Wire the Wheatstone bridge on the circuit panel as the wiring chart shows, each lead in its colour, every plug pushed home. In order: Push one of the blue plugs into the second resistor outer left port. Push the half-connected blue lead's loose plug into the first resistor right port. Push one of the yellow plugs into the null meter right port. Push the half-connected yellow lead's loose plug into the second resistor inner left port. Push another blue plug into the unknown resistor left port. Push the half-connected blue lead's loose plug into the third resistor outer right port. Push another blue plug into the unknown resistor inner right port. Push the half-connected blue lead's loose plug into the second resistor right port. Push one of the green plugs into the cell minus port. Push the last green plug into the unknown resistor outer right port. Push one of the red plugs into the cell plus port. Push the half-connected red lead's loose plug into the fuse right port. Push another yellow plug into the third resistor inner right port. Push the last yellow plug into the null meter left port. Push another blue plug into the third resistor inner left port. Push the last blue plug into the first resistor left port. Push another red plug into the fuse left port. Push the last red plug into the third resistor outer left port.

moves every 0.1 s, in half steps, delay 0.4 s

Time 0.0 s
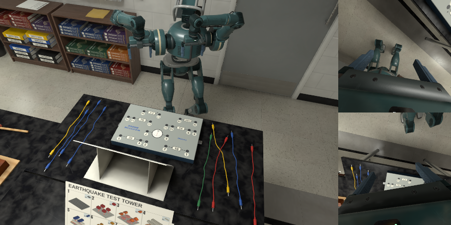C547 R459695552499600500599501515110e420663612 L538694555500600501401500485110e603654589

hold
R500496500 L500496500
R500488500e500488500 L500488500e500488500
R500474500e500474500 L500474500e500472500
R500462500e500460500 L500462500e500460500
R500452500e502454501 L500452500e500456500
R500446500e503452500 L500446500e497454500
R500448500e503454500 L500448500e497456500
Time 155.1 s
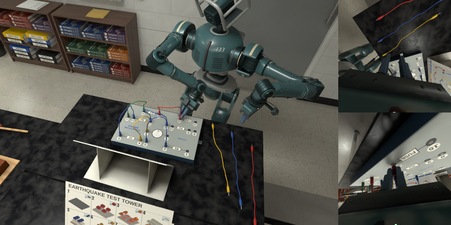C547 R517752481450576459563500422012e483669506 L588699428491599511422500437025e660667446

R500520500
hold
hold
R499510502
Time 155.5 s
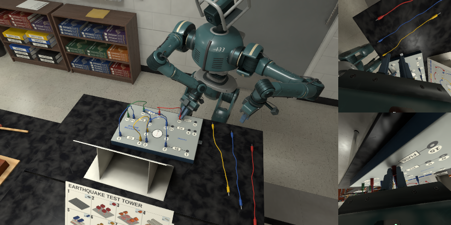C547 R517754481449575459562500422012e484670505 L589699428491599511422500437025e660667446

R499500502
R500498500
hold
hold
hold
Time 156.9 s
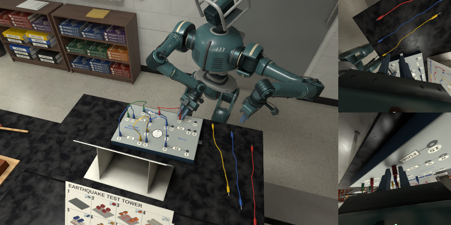C547 R517753481450577460563500422022e483669506 L588699428491599512422500437025e660667446

R514386511519536472500 L465582544532542517500
R505382506519540467504 L464584545535544516500
R502378501519542462500 L464586545539546514500e457518468
R498380499516542462500e453456550 L464586545539546511500e440520463
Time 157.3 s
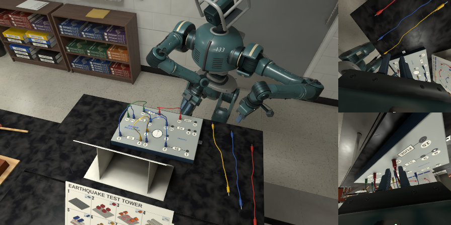C547 R522740485452580465558499418022e481661508 L584706434487597521415500447025e660669446

R498390499511536468500e468446546 L464586545540546507500
R498408499506526475500e483452537 L465586547538546503500
R501444498504514485500e490476520 L467586548537544500500
L470586547534540498500
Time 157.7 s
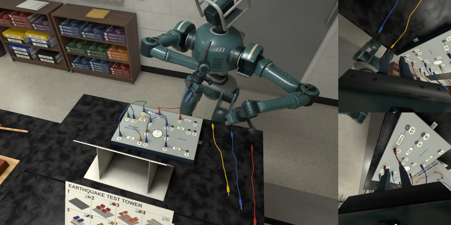C547 R523715486467594488533500406026e470652517 L576724443489586550403500477025e651673439

L481582543524528498500
L491572536511514498500
L498546523
hold
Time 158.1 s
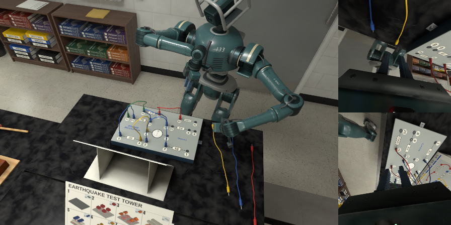C547 R523699486481598496518500402026e468646522 L569742453508568573401500510025e630684432

hold
hold
hold
L504520528500492500500
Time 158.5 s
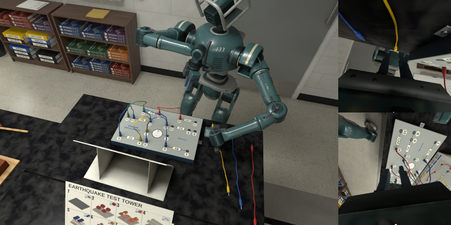C547 R523699486481598497518500402026e468646522 L567755459516561577402500520025e625691433

L509538559500484500500
L511542566500482500500
L509534554500484500500
L505530536
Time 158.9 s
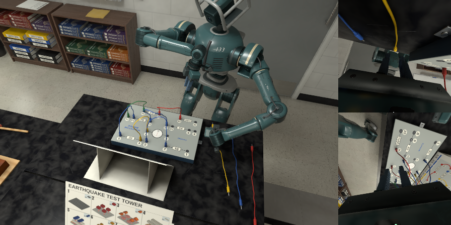C547 R523699486481598497518500402026e468646522 L567755460515562577402500519025e626691433

L503524520
L501514506
hold
L500504500
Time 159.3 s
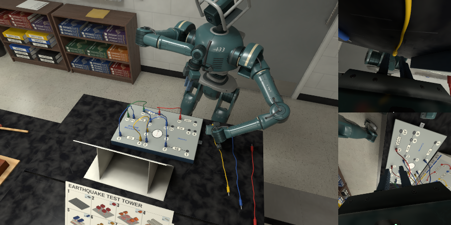C547 R523699486481598497518500402026e468646522 L569763472506562579400500508025e631695435

hold
L500504500500500500475
hold
hold
hold
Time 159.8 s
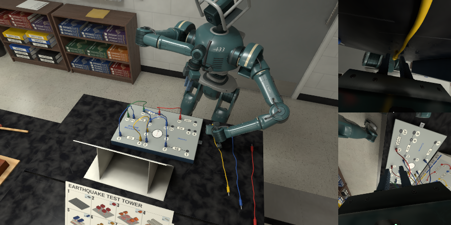C547 R523699486481598497518500402026e468646522 L569765473506561579400500508025e631696435

hold
hold
hold
hold
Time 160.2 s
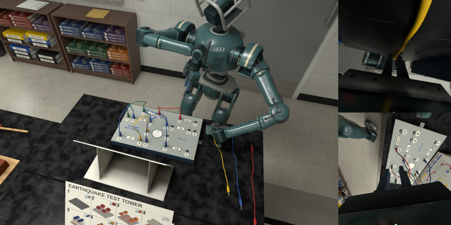C547 R523699486481598497518500402026e468646522 L569765473506561579400500508011e631696435

L497472500
L494440498497494500500e519464494
L485416486490476500500
L480418477484456498500
L475432469478440496500
L476450465475432494500
L477464458474430491500
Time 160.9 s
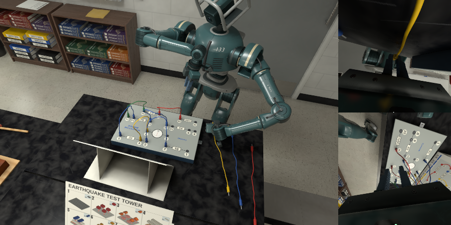C547 R523699486481598497518500402026e468646522 L568757473503563578400500504011e635689435

L476472455477430488500
L477478450479430484500
L478480449479430482500
L479484447481430478500
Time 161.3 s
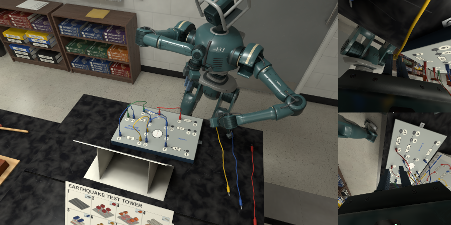C547 R523699486481598497518500402026e468646522 L563744466475576560408501461011e649681439

L479486447485428476500e478484486
L478488449489428474500e462482477
L477490448493430472500
L475492446496430472500
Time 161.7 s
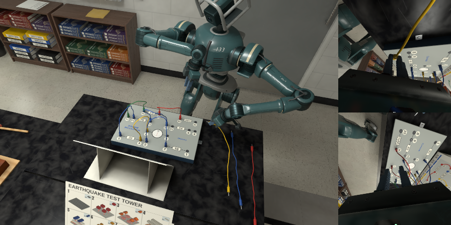C547 R523699486481598497518500402026e468646522 L559740456462587530438500421011e652677441

L474492448499428472500
L470490453502428471500
L465490457504430471500
L457490468509430472500e401484479
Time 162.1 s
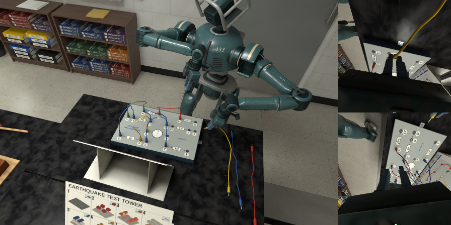C547 R523699486481598497518500402026e468646522 L554737444470595505485501401011e642674435

Re500496500 L450490483512430474500e401484486
L451490506515428476500
L452492524518428479500
R500498500 L454490535522430481500
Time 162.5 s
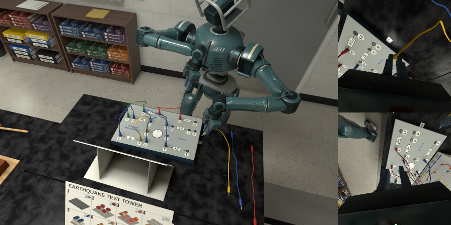C547 R523699486481598497518500402026e468646522 L547735435491600497536500407011e623671430

L459492542524430485500
L462492544526430489500
L465494544527430490500
L465492544529432494500
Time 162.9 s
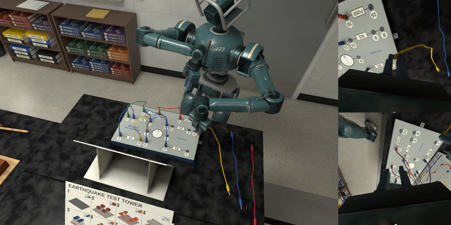C547 R523699486481598497518500402026e468645522 L537733437507599509578500437011e605671429

L465492547530430497500
L465492547529430502500e520510497
L465492547528430506500e532512497
L458490543527430510500
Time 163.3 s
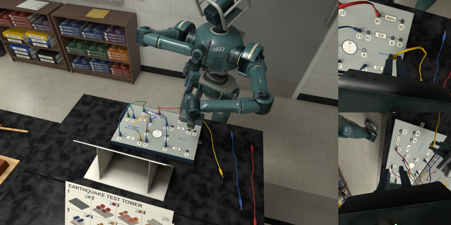C547 R523699486481598497518500402026e468645522 L529732446505595530599500483011e600674430

L451494543526434512500
L443526543520450510500
L442554541512468507500
L456568532505484504500
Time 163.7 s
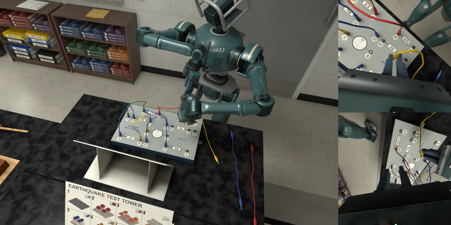C547 R523699486481598497518500402026e468645522 L521730456483587546594500533011e606677429

L476566522
L490554510
L496542505
L500522500
